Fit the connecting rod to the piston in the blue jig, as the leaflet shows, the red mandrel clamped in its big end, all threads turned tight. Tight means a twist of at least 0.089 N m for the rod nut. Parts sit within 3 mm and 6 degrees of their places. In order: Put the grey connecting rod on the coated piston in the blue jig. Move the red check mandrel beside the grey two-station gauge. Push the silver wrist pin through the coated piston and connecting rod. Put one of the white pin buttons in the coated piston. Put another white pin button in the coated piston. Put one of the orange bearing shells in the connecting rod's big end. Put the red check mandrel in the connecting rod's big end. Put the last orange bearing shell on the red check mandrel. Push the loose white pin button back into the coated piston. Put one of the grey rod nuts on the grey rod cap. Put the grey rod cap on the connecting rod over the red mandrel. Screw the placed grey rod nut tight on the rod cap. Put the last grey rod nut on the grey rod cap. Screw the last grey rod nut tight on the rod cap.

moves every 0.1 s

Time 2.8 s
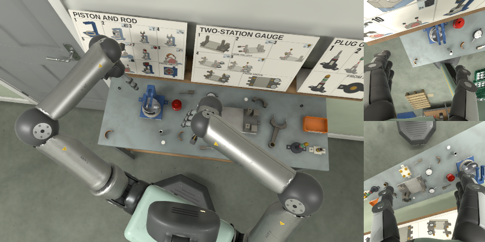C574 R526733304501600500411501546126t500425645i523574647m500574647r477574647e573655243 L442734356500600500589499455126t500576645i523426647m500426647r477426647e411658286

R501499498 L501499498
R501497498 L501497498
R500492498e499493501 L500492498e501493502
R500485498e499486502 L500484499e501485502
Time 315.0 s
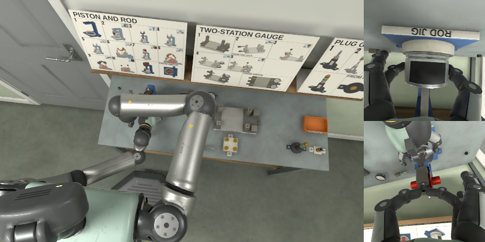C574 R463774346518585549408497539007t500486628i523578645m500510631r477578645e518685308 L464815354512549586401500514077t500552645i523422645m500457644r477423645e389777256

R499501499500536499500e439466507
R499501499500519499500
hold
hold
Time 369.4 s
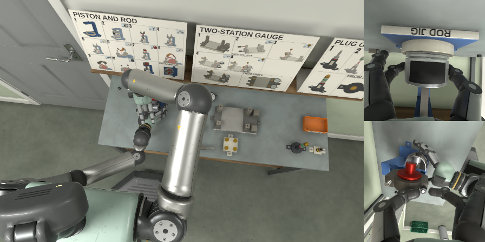C574 R464776345500600500525500403015t500483629i523603629m500515631r477600632e512662304 L464815354512549586401500514077t500552645i523422645m500457644r477423645e389778256

R500499499501450500500e501503501
R500499499501450500500e499501501
R500499499500450499500e499502501
R500499499501449499500
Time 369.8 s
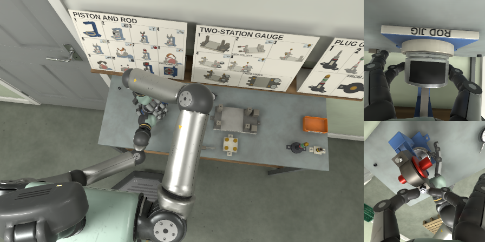C574 R464776345500600500585500447015t500483629i523603629m500515631r477600632e513663305 L464815354512549586401500514077t500552645i523422645m500457644r477423645e389778256

R499500499501450500500e499502501
R499499500500450500500e501505502
R500499500500450500500e499502501
R500499499501460500500
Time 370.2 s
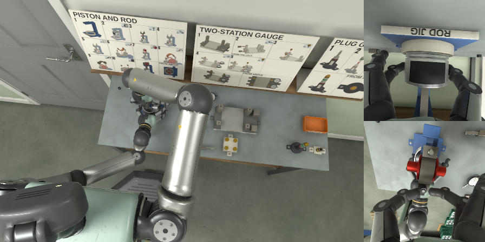C574 R464776346500600500598500521015t500483629i523603629m500515631r477600632e513663305 L464815354512549586401500514077t500552645i523422645m500457644r477423645e389778256

R499499499501479500500
hold
hold
hold
hold
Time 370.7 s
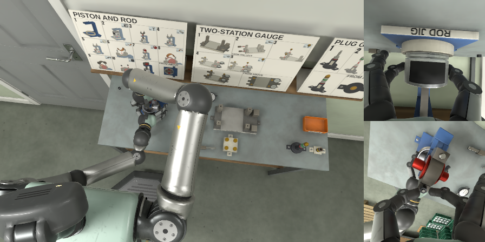C574 R464776346500600500592500538015t500483629i523603629m500515631r477600632e512662304 L464815354512549586401500514077t500552645i523422645m500457644r477423645e389778256

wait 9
Rt500502500m500498500r500503497
Rt500505500m500495500
hold
Rt500505500m500495500r500503497
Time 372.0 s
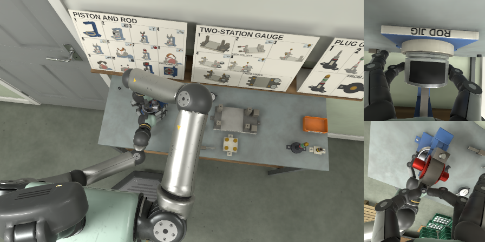C574 R464776346500600500592500538008t500486629i523603629m500511631r477599632e512662304 L464815354512549586401500514077t500552645i523422645m500457644r477423645e389778256

R500499499t500499500m500495500
R500499499500504499500t500501498m500497498
R500500499499523500500t500502497i500498502m500495496r500501499
R499500498499544500500i500496503m500496497r500499500
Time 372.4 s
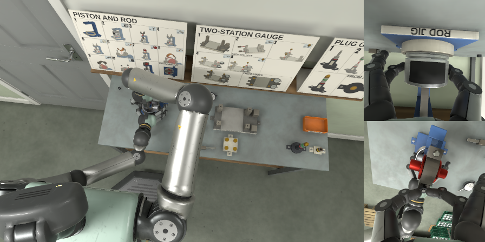C574 R464776346500600500599500515007t500485629i523602630m500510630r477598633e513663305 L464815354512549586401500514077t500552645i523422645m500457644r477423645e389778256

R500500498500553500500t500505498i500495504m500494497r500498501
R500499498500555500500i500495504m500493497r500498502
R499499498500556500500t500506498i500494505r500499501
R499500498500556500500t500506497i500494505m500492496r500499500
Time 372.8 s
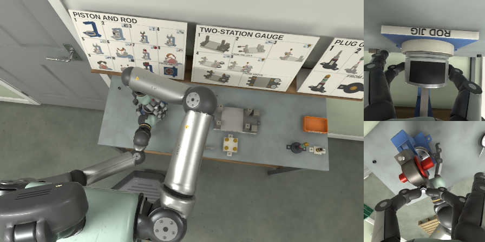C574 R464775345500600500583500445007t500486629i523597634m500510631r477594636e517670306 L464815354512549586401500514077t500552645i523422645m500457644r477423645e389778256

R499500498499555501500t500507496i500493505m500491495r500498502e505513502
R499500498499555501500m500490494r500497502
R499500498499556500500r500493504
R499500499499555500500i500496503r500494504
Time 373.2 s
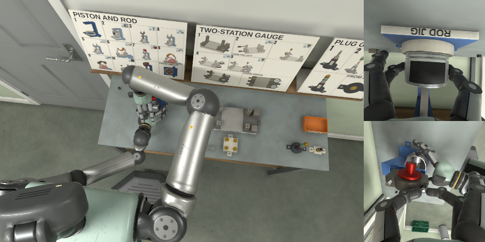C574 R464775345500600500505500400007t500486629i523589639m500510631r477589640e520675306 L464815354512549586401500514077t500552645i523422645m500457644r477423645e389778256

R499500499500555500500t500507496i500495503m500489494r500494503e499503501
R499500499500555500500r500494503
R499500499499554500500i500499500r500496502e496498501
R500500499499555500500i500499500r500495502
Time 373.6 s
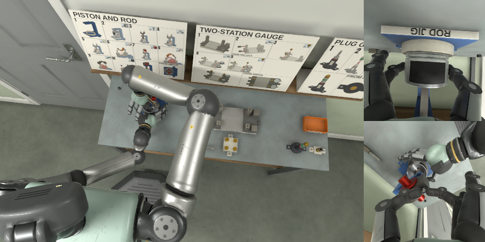C574 R463775345500600500429500430007t500486629i523585642m500510631r477583643e520676307 L464815354512549586401500514077t500552645i523422645m500457644r477423645e389778256

R500500499500556500500i500497501r500495502e497501501
R500500499500555500500e499499500
R500500499499554500500i500495502e499498500
R500500499499555501500i500495502e498502501
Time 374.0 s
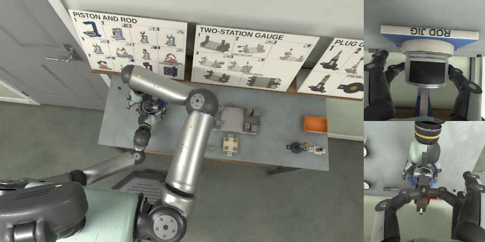C574 R463775346500600500400500505007t500486629i523581644m500510631r477579644e519676307 L464815354512549586401500514077t500552645i523422645m500457644r477423645e389778256

R500500499500556500500e499503501
R500500499500552500500e500500500
R500500499500532500500
R500500499500511500500
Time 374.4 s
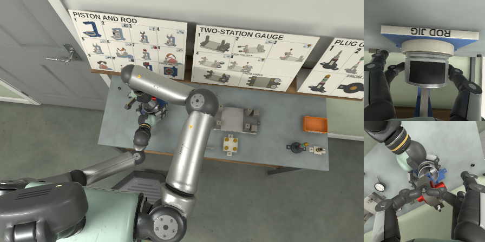C574 R463776346500600500421500561007t500486629i523578645m500510631r477578645e519676307 L464815354512549586401500514077t500552645i523422645m500457644r477423645e389778256

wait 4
Rt500506497m500491495
Rt500502499m500496498
Rt500499500m500501500
hold
Rt500498500
Rm500502500
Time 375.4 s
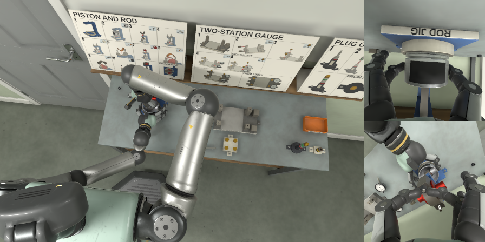C574 R464776346500600500421500561009t500485629i523578645m500511631r477578645e519677307 L464815354512549586401500514077t500552645i523422645m500457644r477423645e389778256

Rt500497500m500504500
hold
Rt500499500i500511494r500511494
Ri500517491r500517491
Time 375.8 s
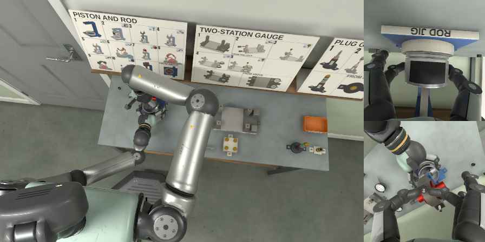C574 R464776346500600500421500561014t500483629i523583643m500515631r477583642e519677307 L464815354512549586401500514077t500552645i523422645m500457644r477423645e389778256

Ri500515492r500516490
Ri500513491r500513491
Ri500508493
Ri500507494r500504496
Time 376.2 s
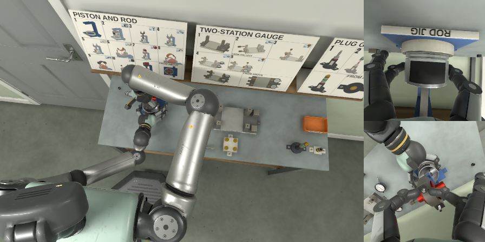C574 R464776346500600500421500561015t500483629i523598633m500515631r477596635e519677307 L464815354512549586401500514077t500552645i523422645m500457644r477423645e389778256

Ri500505496
Rr500504497
Ri500501499r500505496
Rr500504497
Rr500504497
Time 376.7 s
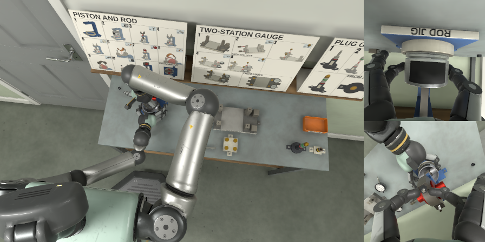C574 R464776346500600500421500561015t500483629i523601631m500515631r477599633e519677307 L464815354512549586401500514077t500552645i523422645m500457644r477423645e389778256

Ri500503497r500504496
hold
Ri500504496
Ri500504496r500504496
Rr500504496
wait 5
R499499498500480500500
R499499498500460500500e495489499
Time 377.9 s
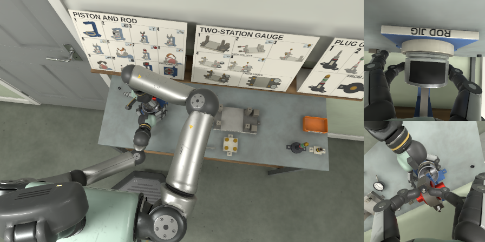C574 R464776346500600500418500558015t500483629i523600632m500515631r477599632e519676307 L464815354512549586401500514077t500552645i523422645m500457644r477423645e389778256

R499498498501453500500
R500498498501452500500
R500499498500452500500
R500499498500455500500e492488499
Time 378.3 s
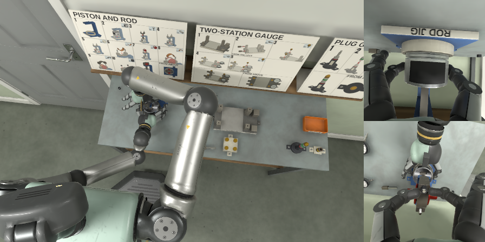C574 R464776345500600500402500481015t500483629i523600632m500515631r477599632e517671306 L464815354512549586401500514077t500552645i523422645m500457644r477423645e389778256

R499498499501472500500
hold
hold
R500499499500500500500
hold
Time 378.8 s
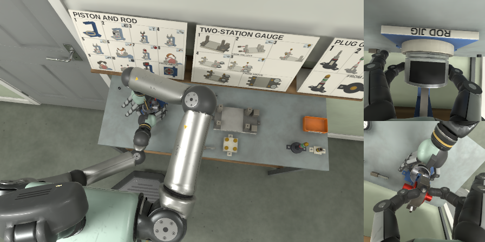C574 R464775345500600500409500458015t500483629i523600632m500515631r477599632e516668305 L464815354512549586401500514077t500552645i523422645m500457644r477423645e389778256

hold
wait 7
R499500499t500501500i500503498m500499500r500504497
R499500500t500505500m500495500
hold
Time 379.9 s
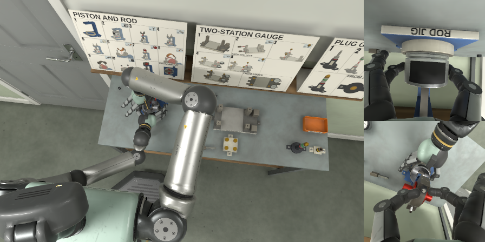C574 R464776345500600500409500458013t500484629i523601630m500514631r477601631e516668306 L464815354512549586401500514077t500552645i523422645m500457644r477423645e389778256

R500499499t500505500m500495500
Rt500504500m500495500
Rt500502498m500495497
Rt500507494i500495504m500486490r500496503
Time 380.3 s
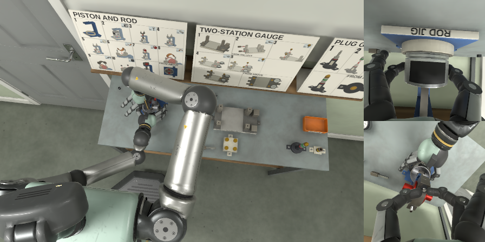C574 R464775346500600500409500457007t500487630i523602629m500511632r477602629e516668305 L464815354512549586401500514077t500552645i523422645m500457644r477423645e389778256

Rt500513490i500494505m500478483r500494505
Rt500514489i500494505m500477482r500494505
R500499499500502500500t500515489i500494505m500476482r500494505
R499499499500508500500i500494505r500494505
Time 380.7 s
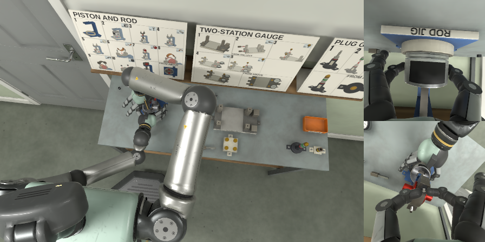C574 R464776346500600500409500459007t500487629i523596634m500511631r477596634e516668306 L464815354512549586401500514077t500552645i523422645m500457644r477423645e389778256

R499499499500515500500i500493505r500493505
R500499499500519500500i500493504r500493505
R500499499500519500500
R499499499500519500500i500494504r500495503
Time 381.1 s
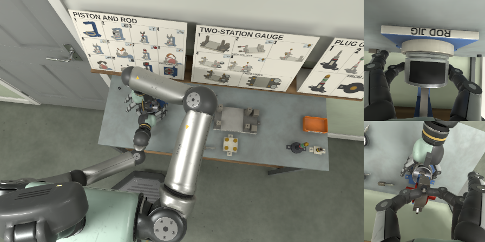C574 R464776346500600500401500483007t500487629i523588640m500511631r477589640e517671306 L464815354512549586401500514077t500552645i523422645m500457644r477423645e389778256

R499499499500519500500i500493504r500497502
R499499499500519500500
R500499499500519500500i500497502r500498501e500503501
R500499499500519500500i500497501r500499500
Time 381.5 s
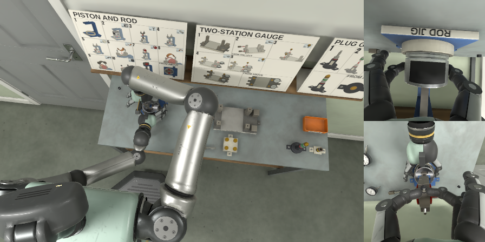C574 R464776346500600500401500512007t500487629i523582644m500511631r477586642e518673306 L464815354512549586401500514077t500552645i523422645m500457644r477423645e389778256

R500499499500519500500
R500499499500519500500i500499500r500499500
R500499499500518500500i500498501r500497502
R500499499500511500500r500496502
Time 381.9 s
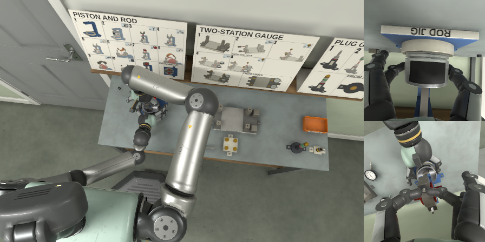C574 R464776346500600500408500539007t500487629i523580644m500511631r477584642e519675307 L464815354512549586401500514077t500552645i523422645m500457644r477423645e389777256

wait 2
Rr500498501
Rt500511493m500482488
Rt500503498m500494497r500499500
Rt500499500m500500501r500501500
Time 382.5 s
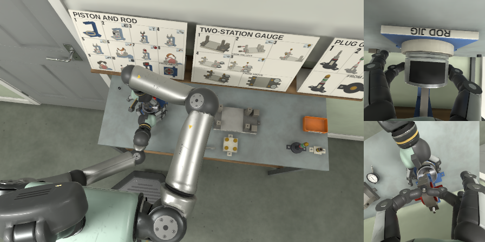C574 R464775346500600500409500542007t500487629i523578645m500511631r477579645e519675307 L464815354512549586401500514077t500552645i523422645m500457644r477423645e389777256

Rm500501500
Rt500498500
Rm500502500
Rt500496500m500504500
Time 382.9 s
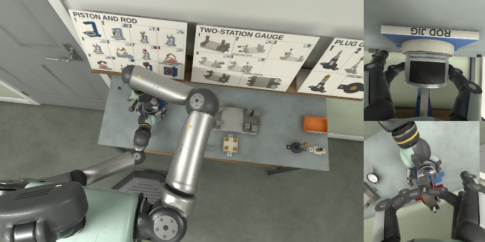C574 R464775346500600500409500542009t500485629i523578645m500512631r477581644e519675307 L464815354512549586401500514077t500552645i523422645m500457644r477423645e389777256

Rt500497500
Ri500506497r500505497
Ri500514492r500510494
Rt500501500i500514492m500500499r500511493
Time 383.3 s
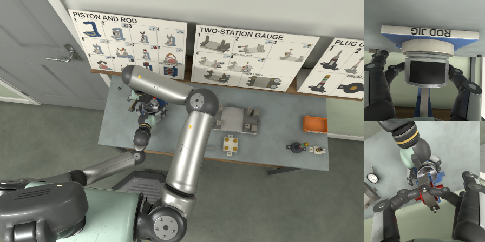C574 R464776346500600500409500542015t500483629i523583643m500516631r477585642e519675307 L464815354512549586401500514077t500552645i523422645m500457644r477423645e389777256

Ri500513491r500511493
Rt500501500i500513491r500510493
Ri500510492r500509493
Ri500507494r500506495
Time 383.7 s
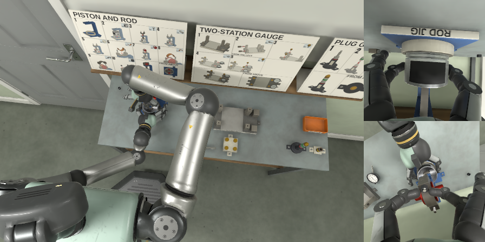C574 R464776346500600500409500542014t500484629i523599632m500515630r477597634e519675307 L464815354512549586401500514077t500552645i523422645m500457644r477423645e389777256

Rr500504496
Ri500502498r500504496
hold
Rr500502498
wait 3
Rr500503498
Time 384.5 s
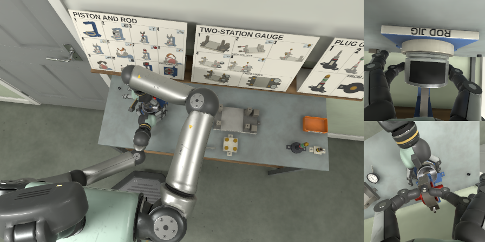C574 R464776346500600500409500542014t500484629i523602629m500515630r477597634e519675307 L464815354512549586401500514077t500552645i523422645m500457644r477423645e389777256

hold
Rr500504496
Rr500504496
Rr500503497
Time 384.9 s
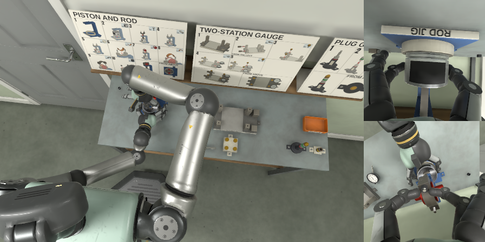C574 R464776346500600500409500542014t500484629i523602629m500515630r477600631e519675307 L464815354512549586401500514077t500552645i523422645m500457644r477423645e389777256

R499499499500497500500
R499499498500480500500
R499499498500462500500e494489499
R498499498500454500500
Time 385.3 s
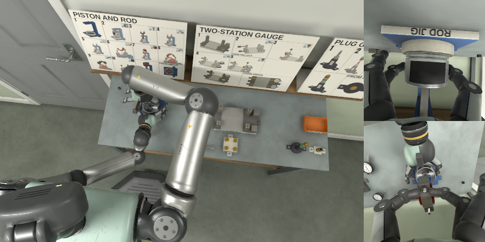C574 R464776346500600500402500522014t500484629i523602629m500515630r477602629e518673306 L464815354512549586401500514077t500552645i523422645m500457644r477423645e389778256

R499499499501453500500
R499500498501453500500
R500499498501455500500e492489499
R499499499500472500500
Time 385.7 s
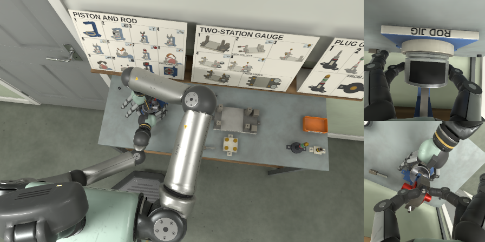C574 R464776345500600500416500446014t500484629i523602629m500515630r477602629e516668305 L464815354512549586401500514077t500552645i523422645m500457644r477423645e389778256

R499498499500491500500
hold
hold
hold
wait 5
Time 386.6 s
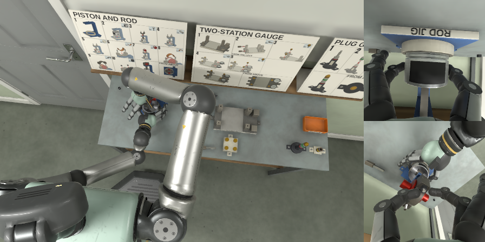C574 R464775345500600500420500440014t500484629i523602629m500515630r477602629e515667305 L464815354512549586401500514077t500552645i523422645m500457644r477423645e389778256

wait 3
R499500500t500503500m500497500
Rt500505500m500495500
hold
Rt500504500m500495500
Rt500499500m500498500
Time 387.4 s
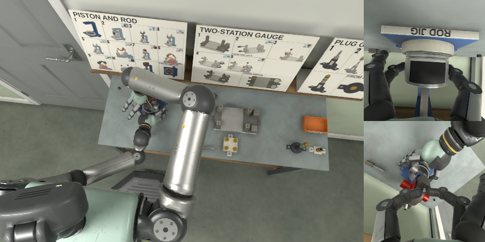C574 R464776346500600500420500440007t500487630i523602629m500512631r477602629e515667305 L464815354512549586401500514077t500552645i523422645m500457644r477423645e389778256

Rt500502498i500499501m500495497r500498502
Ri500498502r500497503
Rt500504498m500494497r500496504
Rt500504498i500497503r500495504
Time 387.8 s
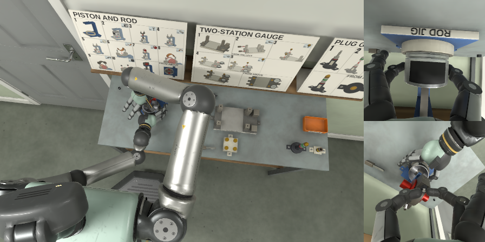C574 R463776346500600500420500440007t500486629i523601630m500511631r477600631e515667305 L464815354512549586401500514077t500552645i523422645m500457644r477423645e389778256

R500499499500501500500t500505497i500496504m500493496r500497503
R500499499500506500500i500495504m500492496
R500500499500513500500t500506497i500495504m500491495r500497502
R500500499500516500500t500506496i500498502m500490494r500498501
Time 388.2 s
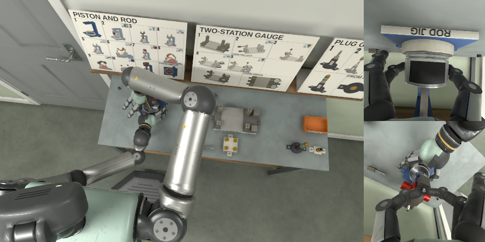C574 R464776346500600500413500451008t500486629i523595635m500512631r477596635e516668306 L464815354512549586401500514077t500552645i523422645m500457644r477423645e389778256

R499500499500516500500t500507496i500497502m500489494r500498501
R499500499500516500500m500488493r500496502
R500500499500516500500
R500500499500516500500t500509495i500497502m500486492r500496503
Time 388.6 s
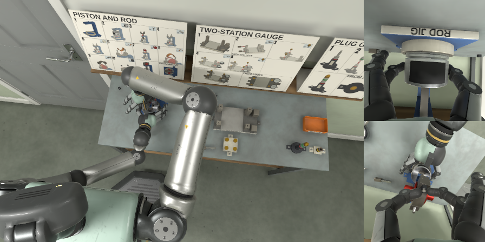C574 R463776346500600500404500473008t500486630i523593637m500512631r477591637e517670306 L464815354512549586401500514077t500552645i523422645m500457644r477423645e389778256

R499500499500515500500t500509494i500496502m500485491r500497502
R500500499500510500500
Rt500510494i500496502m500484490r500497502
Rt500511493m500483489r500497502
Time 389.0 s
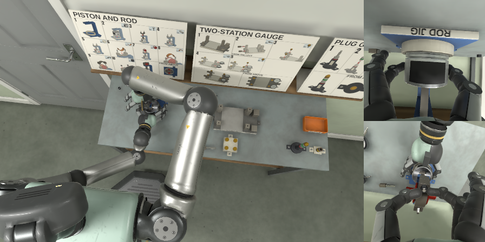C574 R463776346500600500401500484009t500486630i523588639m500512631r477588640e517671306 L464815354512549586401500514077t500552645i523422645m500457644r477423645e389778256

hold
Ri500498502m500481488r500497502
Rt500508495i500498501m500486492r500499501
Rt500503499i500499500m500496498r500501500
Rt500499500i500501499m500501500
Rr500501499
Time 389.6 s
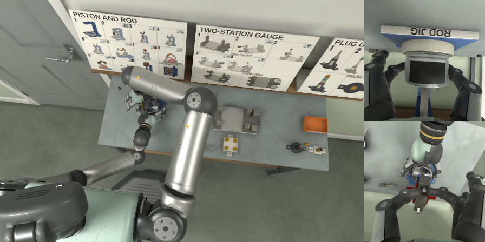C574 R463776346500600500401500484009t500486630i523586640m500512631r477588640e517671306 L464815354512549586401500514077t500552645i523422645m500457644r477423645e389778256

R499500499t500498500m500501500
Rt500498500m500502500
Rt500497500m500503500
hold
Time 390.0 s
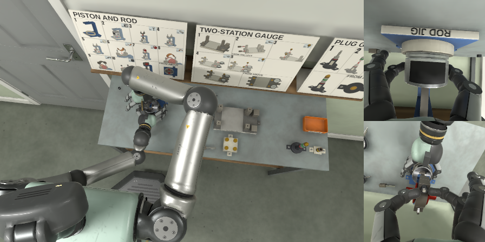C574 R463776346500600500401500484013t500484630i523588640m500514631r477588640e517671306 L464815354512549586401500514077t500552645i523422645m500457644r477423645e389778256

Ri500507495m500501500r500507495
Ri500511493r500511493
Rt500500499i500512492r500511493
Ri500509494r500509493
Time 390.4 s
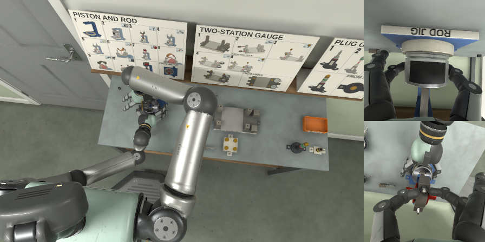C574 R463776346500600500401500484015t500483629i523599632m500515631r477599633e517671306 L464815354512549586401500514077t500552645i523422645m500457644r477423645e389778256

hold
Ri500502498r500504497
Ri500501499
Ri500502498
Ri500503497
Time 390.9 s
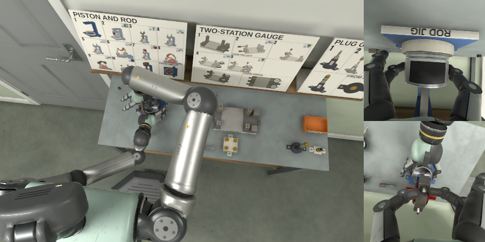C574 R463776346500600500401500484015t500483629i523600631m500515631r477602629e517671306 L464815354512549586401500514077t500552645i523422645m500457644r477423645e389778256

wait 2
Ri500504497
hold
Ri500503497
Ri500501499
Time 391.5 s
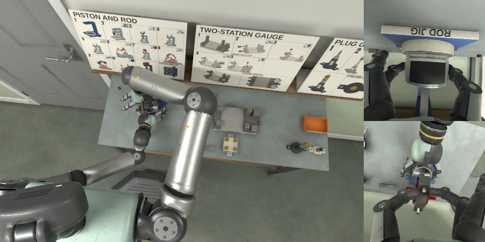C574 R463776346500600500401500484015t500483629i523603629m500515631r477603629e517671306 L464815354512549586401500514077t500552645i523422645m500457644r477423645e389778256

hold
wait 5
R500499499500496499500
R500499499500492499500e495495500
R500498499500491500500
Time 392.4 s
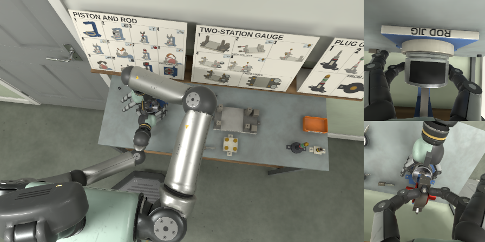C574 R464776346500600500402500478015t500483629i523603629m500515631r477603629e516670306 L464815354512549586401500514077t500552645i523422645m500457644r477423645e389778256

R500498498500492500500
R500499498500495500500
hold
hold
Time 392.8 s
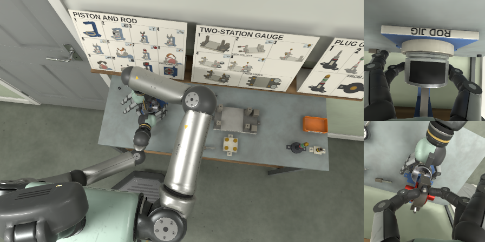C574 R464776346500600500404500471015t500483629i523603629m500515631r477603629e516669306 L464815354512549586401500514077t500552645i523422645m500457644r477423645e389778256

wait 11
Rt500502500m500497499
R498499498t500505500m500495499
Rm500495500
Rt500504500m500495500
Rt500499500m500499500
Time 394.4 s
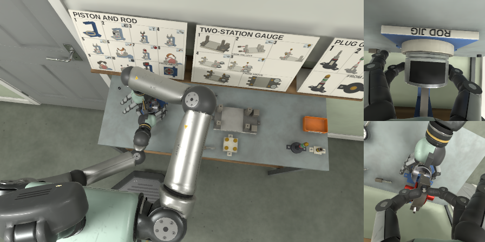C574 R464775346500600500404500471009t500486629i523603629m500512631r477603629e516669306 L464815354512549586401500514077t500552645i523422645m500457644r477423645e389778256

Rt500505497i500497503m500490494r500497503
Rt500510492i500494505m500482487r500494505
Rt500515490i500494505m500477482
Rt500514490i500494505r500494505
